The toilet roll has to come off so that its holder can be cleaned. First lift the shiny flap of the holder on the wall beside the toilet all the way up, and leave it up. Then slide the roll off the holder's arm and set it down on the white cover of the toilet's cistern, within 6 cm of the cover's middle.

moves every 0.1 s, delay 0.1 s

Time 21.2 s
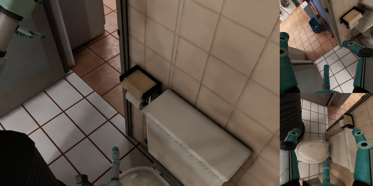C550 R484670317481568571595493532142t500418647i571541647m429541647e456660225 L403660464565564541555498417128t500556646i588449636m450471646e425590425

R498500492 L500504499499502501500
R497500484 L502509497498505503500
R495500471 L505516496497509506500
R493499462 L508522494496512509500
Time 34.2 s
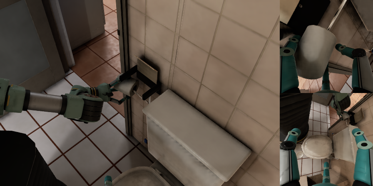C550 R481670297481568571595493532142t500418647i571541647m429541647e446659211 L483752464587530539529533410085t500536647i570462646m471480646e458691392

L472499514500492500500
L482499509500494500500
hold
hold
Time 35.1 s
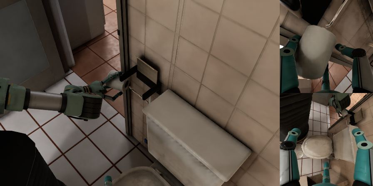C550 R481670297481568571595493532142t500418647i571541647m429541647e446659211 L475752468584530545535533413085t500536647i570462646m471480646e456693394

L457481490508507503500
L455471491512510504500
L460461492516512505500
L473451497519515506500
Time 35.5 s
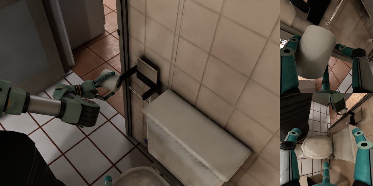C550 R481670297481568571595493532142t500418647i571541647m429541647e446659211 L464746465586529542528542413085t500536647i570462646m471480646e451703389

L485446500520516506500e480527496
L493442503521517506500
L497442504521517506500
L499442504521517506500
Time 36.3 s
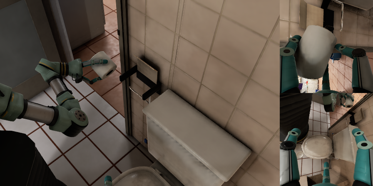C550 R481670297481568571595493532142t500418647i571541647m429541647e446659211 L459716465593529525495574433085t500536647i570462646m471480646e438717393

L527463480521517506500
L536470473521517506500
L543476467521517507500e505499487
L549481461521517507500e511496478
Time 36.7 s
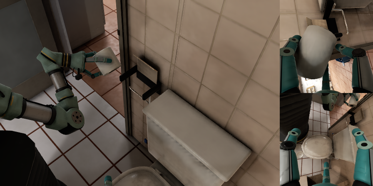C550 R481670297481568571595493532142t500418647i571541647m429541647e446659211 L468704459594532514477587456085t500536647i570462646m471480646e435720394

L554484457521517507500e515493473
L556486455521517506500e518490469
L558487453521517506500e520487468
L560487452521517506500e521485467
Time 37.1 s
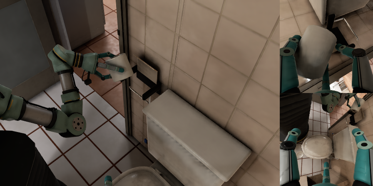C550 R481670297481568571595493532142t500418647i571541647m429541647e446659211 L482700448593536506466591477085t500536647i570462646m471480646e437719389

L561487452521516506500e522482466
L562488451520515506500e522479465
L563488451519515506500
L564490451518514506500
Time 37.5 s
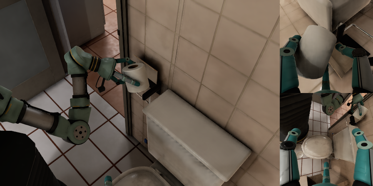C550 R481670297481568571595493532142t500418647i571541647m429541647e446659211 L500698434591542498458591503085t500536647i570462646m471480646e443714380

L564490452517513506500
L564491452516512505500
L564491452515512505500e517472472
L564492452515512504500e515474478
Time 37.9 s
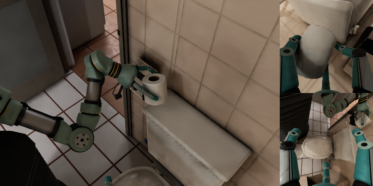C550 R481670297481568571595493532142t500418647i571541647m429541647e446659211 L522695418587549494454584527085t500536647i570462646m471480646e451704367

L563493453515512505500e514473482
L562496453514511504500e515471483
L560500455514511504500e514471486
L549512462511509503500
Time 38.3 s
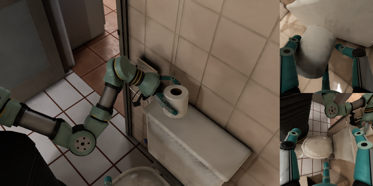C550 R481670297481568571595493532142t500418647i571541647m429541647e446659211 L539694406583554491454577544085t500536647i570462646m471480646e454698363

L536523472508506503500
L521529484505504501500
L510527492
L503519497
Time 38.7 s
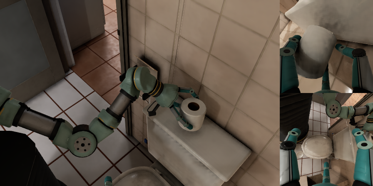C550 R481670297481568571595493532142t500418647i571541647m429541647e446659211 L553700395581558490456570556085t500536647i570462646m471480646e456694359

L500510500500500500500
hold
L499500501
hold
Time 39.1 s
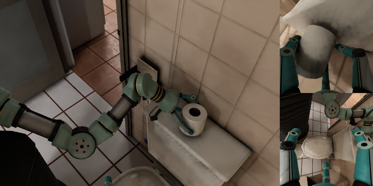C550 R481670297481568571595493532142t500418647i571541647m429541647e446659211 L553704395581558490456570556085t500536647i570462646m471480646e455695359

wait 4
L498498501
hold
hold
hold
L499499501
L499501501
L499504501
L499506501
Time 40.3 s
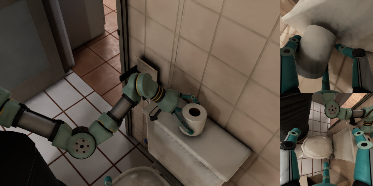C550 R481670297481568571595493532142t500418647i571541647m429541647e446659211 L553704395581558490456570556085t500536647i570462646m471480646e455695359

L499506501
L499506500
L498506500
L498507500
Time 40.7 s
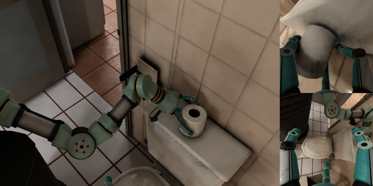C550 R481670297481568571595493532142t500418647i571541647m429541647e446659211 L553706395581558490456570556085t500536647i570462646m471480646e455696359

L498507500
L499508501
L499508501
L499497501
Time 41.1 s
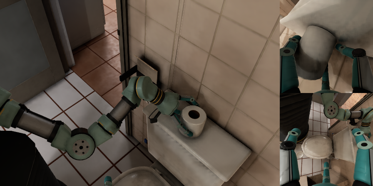C550 R481670297481568571595493532142t500418647i571541647m429541647e446659211 L553708395581558490456570556085t500536647i569461646m471479646e454697359

hold
hold
hold
hold
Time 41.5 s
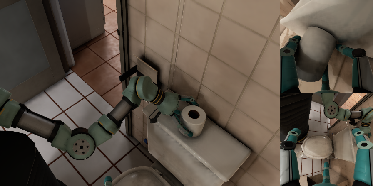C550 R481670297481568571595493532142t500418647i571541647m429541647e446659211 L553708395581558490456570556084t500536647i569462647m472479646e454697359

hold
Lt500499499i512493494m487493500
Li515491492m486492501
Li515491491m485492501
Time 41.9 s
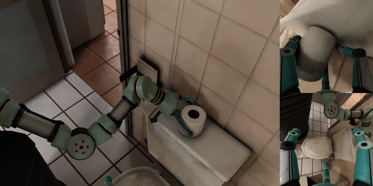C550 R481670297481568571595493532142t500418647i571541647m429541647e446659211 L553708395581558490456570556086t500536647i570461646m470478646e454697359

Li513492491m490496500
Li507495495m497501499
Li502498499m500502500
Lm502502500
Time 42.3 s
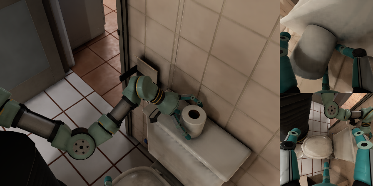C550 R481670297481568571595493532142t500418647i571541647m429541647e446659211 L553708395581558490456570556110t500535646i588451636m456471646e454696359

hold
Lm501501500
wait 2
L493492502
L487485504
L479476507
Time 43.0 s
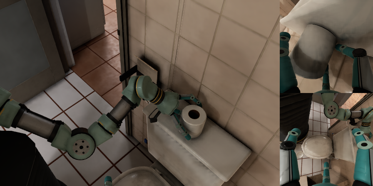C550 R481670297481568571595493532142t500418647i571541647m429541647e446659211 L552707395581558490456570556108t500535646i587451637m457473646e454697358

L474469509m500501500
L470464511m499501500
L469460511i500499500
L468454510
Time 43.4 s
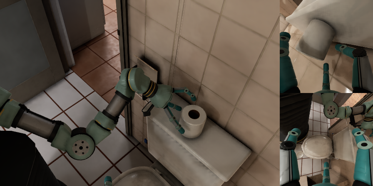C550 R481670297481568571595493532142t500418647i571541647m429541647e446659211 L545699398581558490456570556108t500535646i587451637m457474646e454697359

L468449509e507494519
L470448506e508493523
L473450505
L478458503
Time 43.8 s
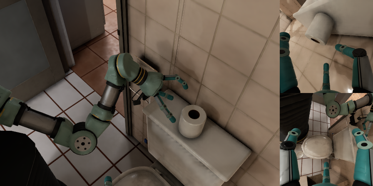C550 R481670297481568571595493532142t500418647i571541647m429541647e446659211 L536683400581558491456570556108t500535646i587450637m457474646e456696365

L484467503
L490478502
L494488501
hold
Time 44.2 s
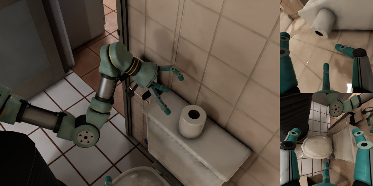C550 R481670297481568571595493532142t500418647i571541647m429541647e446659211 L532675401581558490456570556108t500535646i587450637m457474646e458694369

hold
hold
hold
hold
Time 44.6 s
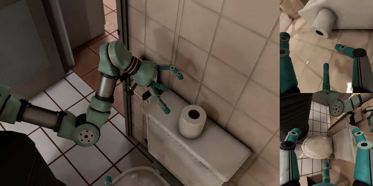C550 R481670297481568571595493532142t500418647i571541647m429541647e446659211 L532675401581558490456570556108t500535646i587450637m457474646e458694370

hold
hold
hold
hold
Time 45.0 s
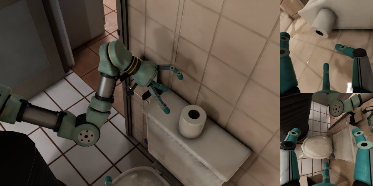C550 R481670297481568571595493532142t500418647i571541647m429541647e446659211 L532675401581558490456570556108t500535646i587450637m457474646e458694370

done
